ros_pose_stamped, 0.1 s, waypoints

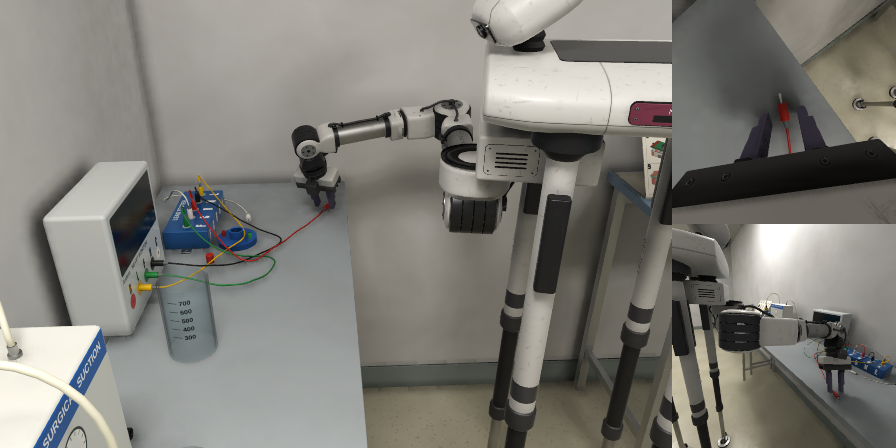R 628 -335 25, -8 -41 -91, -99 17 1, 34. Base. Camera 254 1060 688, 21 -87 -45, -97 -23 -2
pose: {position: {x: 0.6283, y: -0.3354, z: 0.0252}, orientation: {x: 0.630, y: -0.746, z: 0.135, w: 0.165}}
gripper: {position: 0.0345}
base: {forward: 0.0000, left: 0.0000, turn_left: 0.000}

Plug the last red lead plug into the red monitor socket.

pose: {position: {x: 0.6283, y: -0.3394, z: 0.0186}, orientation: {x: 0.633, y: -0.745, z: 0.134, w: 0.164}}
base: {forward: -0.0002, left: 0.0001, turn_left: 0.000}
